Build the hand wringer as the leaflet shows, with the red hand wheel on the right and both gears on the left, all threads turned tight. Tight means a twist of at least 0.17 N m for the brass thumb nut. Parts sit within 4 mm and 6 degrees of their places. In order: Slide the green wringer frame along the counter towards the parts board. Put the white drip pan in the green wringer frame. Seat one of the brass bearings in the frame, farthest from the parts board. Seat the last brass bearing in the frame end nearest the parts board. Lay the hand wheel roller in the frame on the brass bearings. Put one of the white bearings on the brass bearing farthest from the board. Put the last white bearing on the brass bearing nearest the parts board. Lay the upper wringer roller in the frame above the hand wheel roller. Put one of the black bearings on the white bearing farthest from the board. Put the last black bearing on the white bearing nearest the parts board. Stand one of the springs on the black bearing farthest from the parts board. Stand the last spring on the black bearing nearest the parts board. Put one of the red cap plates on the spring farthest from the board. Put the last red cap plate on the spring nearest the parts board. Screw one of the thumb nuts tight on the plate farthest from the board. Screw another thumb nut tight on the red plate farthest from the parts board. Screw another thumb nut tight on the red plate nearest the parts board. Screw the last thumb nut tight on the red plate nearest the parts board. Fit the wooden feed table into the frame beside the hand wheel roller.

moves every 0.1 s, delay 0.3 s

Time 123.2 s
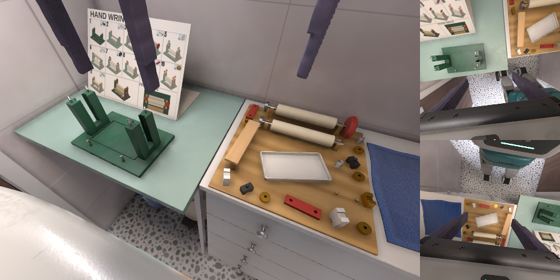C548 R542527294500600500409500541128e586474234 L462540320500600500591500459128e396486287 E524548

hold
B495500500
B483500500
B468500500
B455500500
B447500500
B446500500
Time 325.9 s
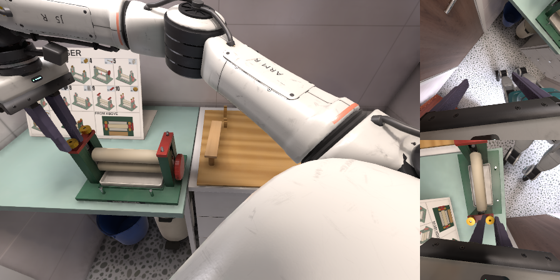C542 R420575329500600500468500405024e494520327 L403542221500600500567500574128e415488147 E452542

R500501500500559500500
R499501500500559500500e501495499
R499501500500558500500
R499501500500558500500
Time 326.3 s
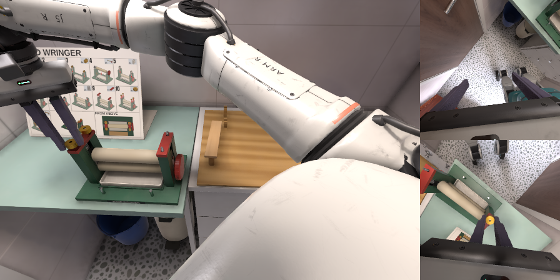C542 R420575329500600500407500462024e494519327 L403542221500600500567500574128e415488147 E452542

R499501500500559500500
R499501500500559500500
R499501500500559500500
R499501500500558500500
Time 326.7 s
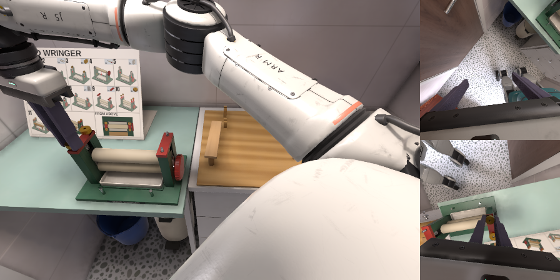C542 R420576329500600500412500547024e494518327 L403542221500600500567500574128e414488147 E452542

R499501500500558500500
R499502500500559500500e501494498
R499502500500559500500
R499502500500558500500
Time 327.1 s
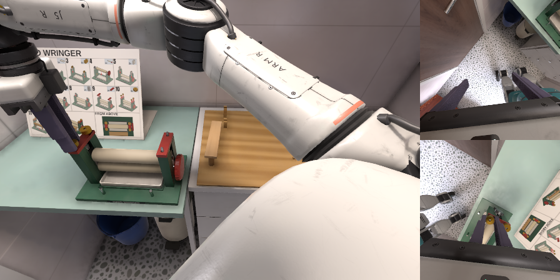C542 R420576329500600500480500598024e494517327 L403542221500600500567500574128e414488147 E452542

R499502500500558500500
R499502500500559500500
R499502501500559500500
R499502501500558500500
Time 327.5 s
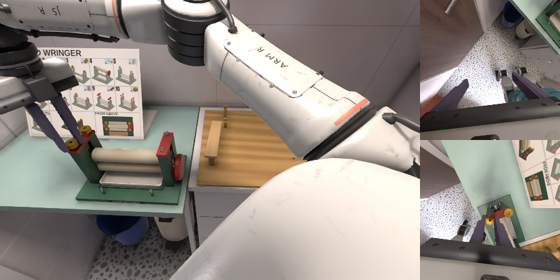C542 R420576329500600500563500578024e495514326 L403542221500600500567500574128e414488147 E452542

R499502501500558500500
R499502501500559500500
R499502501500559500500
R499502501500559500500
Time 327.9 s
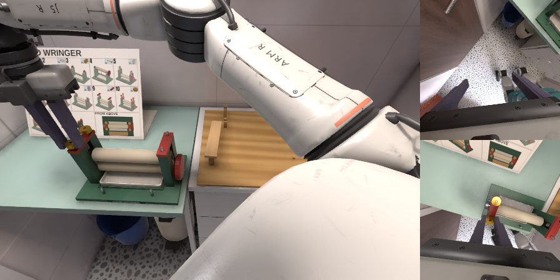C542 R420576329500600500600500501024e495513326 L403542221500600500567500574128e414488148 E452542

R499502501500559500500e499492495
R499502501500554500510
R500502501500534500500
hold
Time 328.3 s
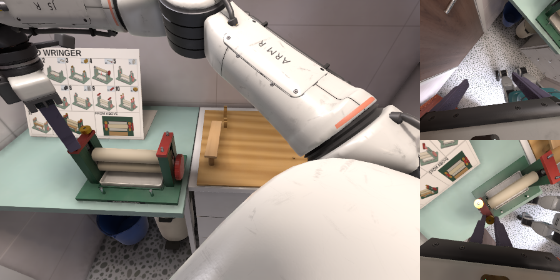C542 R420576329500600500564500423024e495511325 L403542221500600500567500574128e414488148 E452542

R500500500500502500500
hold
hold
hold
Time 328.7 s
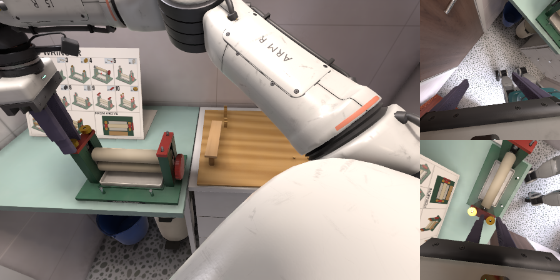C542 R420576329500600500528500404034e495509323 L403542221500600500567500574128e415488147 E452542

R500500500500475500500
R500500500500451500500
R500500500500442500500
R500500501500441500500
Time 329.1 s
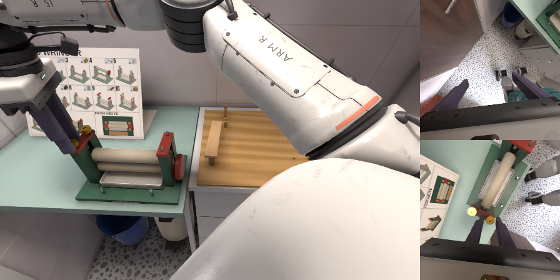C542 R420576329500600500532500405034e495509323 L403542221500600500567500574128e415488147 E452542

R500500501500441500500
R500500500500441500500
R500499500500441500500
R500500500500442500500
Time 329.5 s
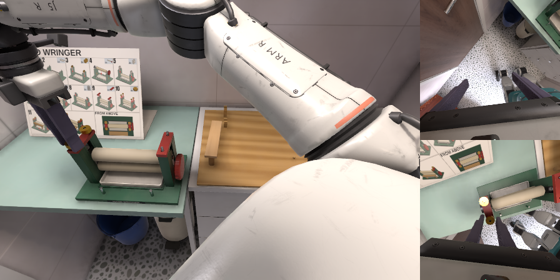C542 R420576329500600500593500463034e495511325 L403542221500600500567500574128e415488147 E452542

R499500500500442500500
R500500500500441500500
R500500499500441500500
R500500499500441501500
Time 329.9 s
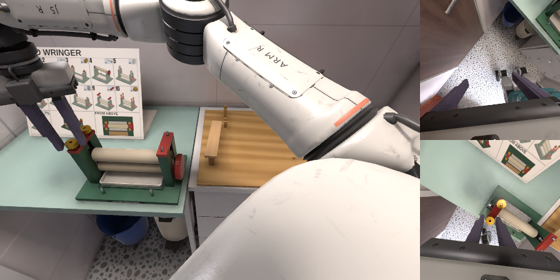C542 R420576329500600500588500548034e494514325 L403542221500600500567500574128e415488147 E452542

R500500500500441501500
R500500501500441500500
R500501501500442500500e499500500
R500501499500442500500
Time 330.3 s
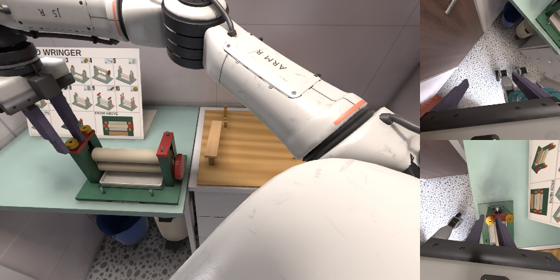C542 R420575329500600500518500598034e494516326 L403542221500600500567500574128e415488147 E452542

R500500500500441500500
R500500500500441500500
R500500500500441500500
R500500500500441500500
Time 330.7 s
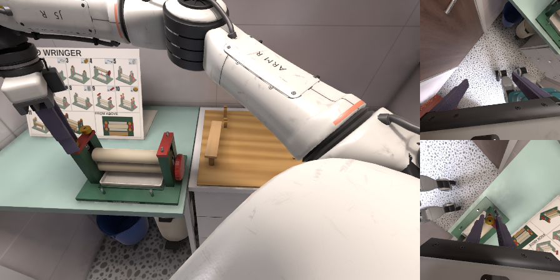C542 R420576329500600500436500577034e494517327 L403542221500600500567500574128e415488147 E452542

R500500500500442500500
R500500500500442500500
R500500500500441500500
R500500500500441500500
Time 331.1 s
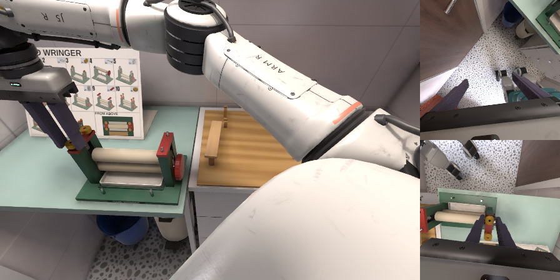C542 R420576329500600500400500499034e494518327 L403542221500600500567500574128e415488147 E452542

R500500500501441500500
R500500500501445500478
R500500500500466500500
hold
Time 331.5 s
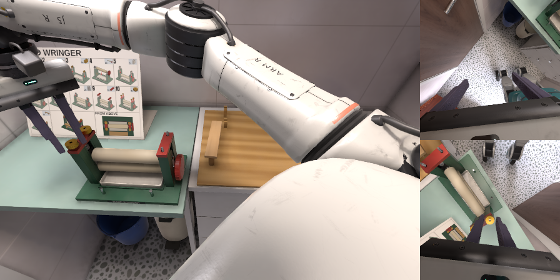C542 R420576329500600500438500422034e494520327 L403542221500600500567500574128e415488147 E452542

R500500500500498500500
hold
hold
R500500500500525500500
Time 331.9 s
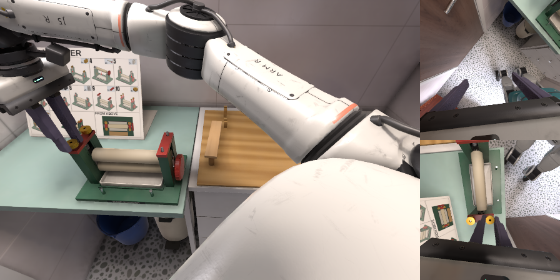C542 R420576329500600500474500403024e494521328 L403542221500600500567500574128e415488147 E452542

R500500500500550500500
R500500500500558500500
R500500500500558500500e499493498
R500500500500559500500
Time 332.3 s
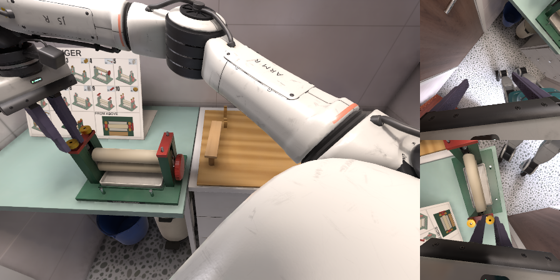C542 R420576329500600500451500413024e494520328 L403542221500600500567500574128e415488147 E452542

R500500499500559500500
R500500499500559500500
R499500499500559500500
R499500499500558500500
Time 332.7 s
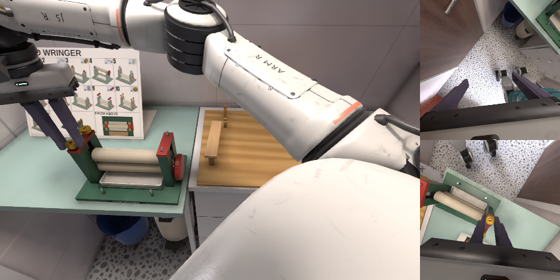C542 R420576329500600500402500482024e494518327 L403542221500600500567500574128e414488147 E452542

R499501499500558500500
R499501500500559501500
R499501500500559501500
R498501500500559501500
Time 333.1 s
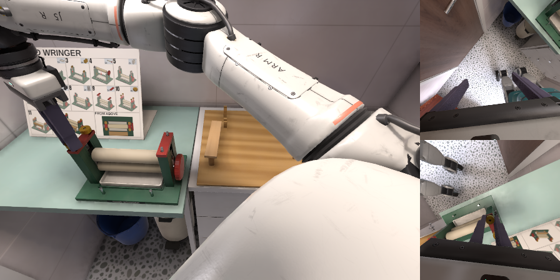C542 R420576329501600501423500564024e494517327 L403542221500600500567500574128e414488147 E452542

R498501500500559501500
R498501500500559501500
R498501500500559500500e500494497
R498501501500559500500
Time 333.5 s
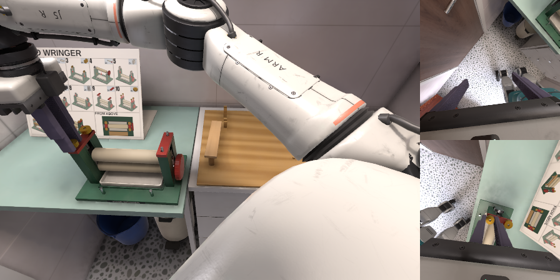C542 R420576329500600500501500600023e494516327 L403542221500600500567500574128e414488147 E452542

R498501501500558501500
R499501501501558501500
R499501501501559500500
R499501501500559500500
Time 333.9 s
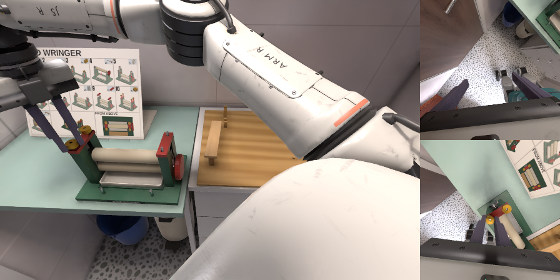C542 R420576329501600500578500562023e494514326 L403542221500600500567500574128e414488148 E452542

R499501501500559500500
R499501501500559500500
R500501501500559500500
R500501501500559500500
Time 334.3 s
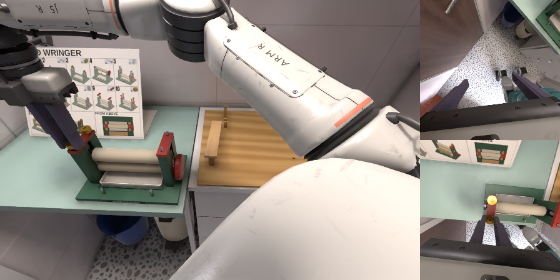C542 R420576329500600500598500480023e495513325 L403542221500600500567500574128e414488148 E452542

R500501501500555500511e499492496
R500501501500534500500
R500501501500512499500
hold
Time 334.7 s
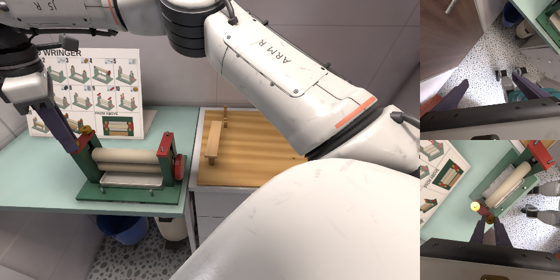C542 R420576329500600500538500407023e495510324 L403542221500600500567500574128e414488147 E452542

R500501501500500500500
hold
R500499499
hold
